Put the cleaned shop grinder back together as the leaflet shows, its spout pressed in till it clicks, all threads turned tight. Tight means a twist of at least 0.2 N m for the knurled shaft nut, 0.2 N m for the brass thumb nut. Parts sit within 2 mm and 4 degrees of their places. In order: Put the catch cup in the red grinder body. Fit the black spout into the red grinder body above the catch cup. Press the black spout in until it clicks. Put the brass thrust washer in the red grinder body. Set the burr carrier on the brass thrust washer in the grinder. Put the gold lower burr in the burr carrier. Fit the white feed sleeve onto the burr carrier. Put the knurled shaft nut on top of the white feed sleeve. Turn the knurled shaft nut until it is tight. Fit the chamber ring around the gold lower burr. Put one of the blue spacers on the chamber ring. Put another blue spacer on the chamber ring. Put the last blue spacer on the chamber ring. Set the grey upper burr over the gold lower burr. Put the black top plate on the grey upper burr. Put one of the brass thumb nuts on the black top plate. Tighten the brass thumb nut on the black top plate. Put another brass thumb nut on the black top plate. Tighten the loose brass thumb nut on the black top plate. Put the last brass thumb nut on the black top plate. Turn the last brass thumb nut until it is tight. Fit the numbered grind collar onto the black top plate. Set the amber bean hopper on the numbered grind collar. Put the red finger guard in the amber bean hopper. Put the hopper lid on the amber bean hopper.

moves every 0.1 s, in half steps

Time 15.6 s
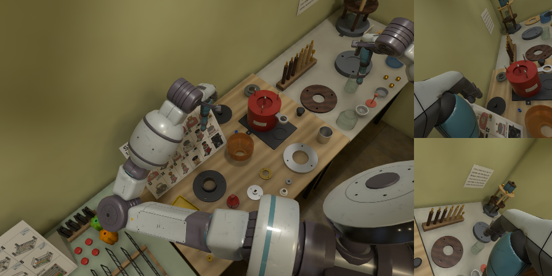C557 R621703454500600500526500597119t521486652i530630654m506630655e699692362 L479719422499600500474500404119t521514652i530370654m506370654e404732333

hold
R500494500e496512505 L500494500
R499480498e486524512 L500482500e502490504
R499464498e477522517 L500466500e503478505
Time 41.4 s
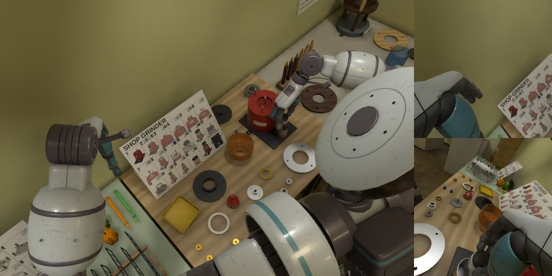C557 R558763445501600498415500447031t522532653i534583654m509583654e683715428 L411674357500600500545500411119t521514652i530370654m506370654e411687242

Rm500493498
Rt500513497i499494499m500495499
Rt500505499i500498500m500498500
Rt500499500i500501500m500501500
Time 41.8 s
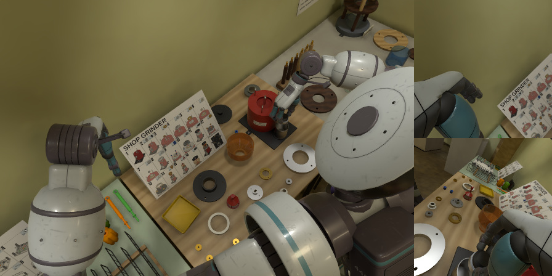C557 R558763445501600498415500447032t522531653i534584655m509583654e683715428 L411674357500600500545500411119t521514652i530370654m506370654e411687242

hold
Ri500501500
Rt500500499i500501500m500502501
Rt500498500i500503500m500504501
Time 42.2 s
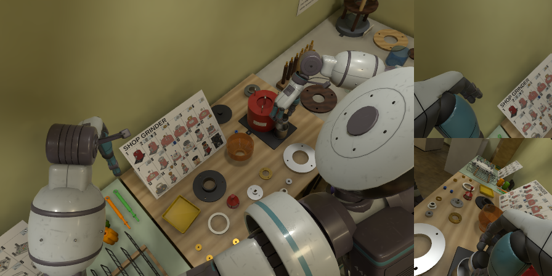C557 R559763445502600498415500447035t522529654i534585655m509583653e683715428 L411674357500600499545500411119t521514652i530370654m506370654e411687242

Rt500494500i500507500m500509501
Rt499494500i500505500m500511501
Rt499497500i500503500
Rm500501501
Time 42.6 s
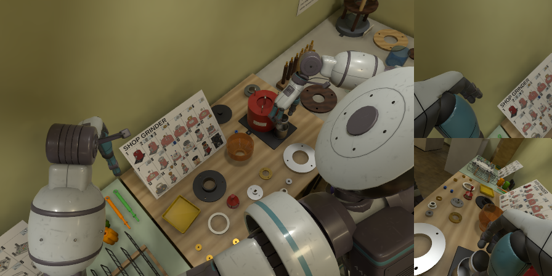C557 R559764445502600498415500447048t522523653i534591655m509593654e683715428 L411674357500600499545500411119t521514652i530370654m506370654e411687242

Rt500501500m500498500
R500496500t500501500
R500488500m500499500
R500480500t500502500i500498500m500499500
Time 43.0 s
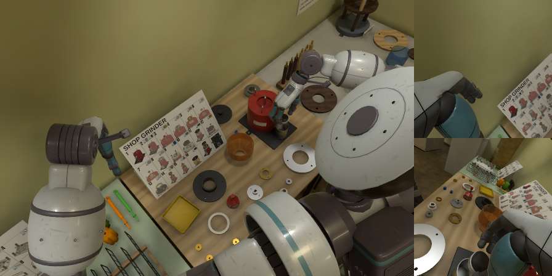C557 R559762445502600498415500447046t522524653i534591655m509592654e683715428 L411674357499600499545500411119t521514652i530370654m506370654e411687242

R500472500t500505500i500495500m500495500
R500468500501500502500t500505500i500495500
R500480500504500503500t500505500i500495500m500495500
R502496499505500504500t500504500i500495500m500495500
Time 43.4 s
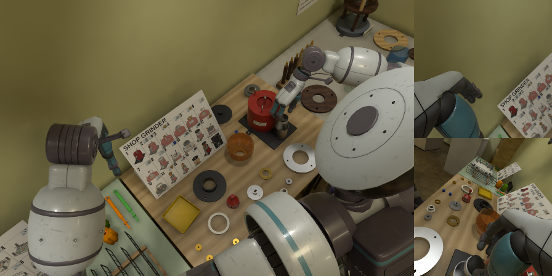C557 R558757445501600499415500447035t522530653i534585655m509586654e684713428 L411674357500600499545500411119t521514652i530370654m506370654e411687242

Rt500504500i500495500m500495500
Rt500505500i500495500m500495500
Rt499505500i500495500m500495500
Rt499505500i500495500m500495500
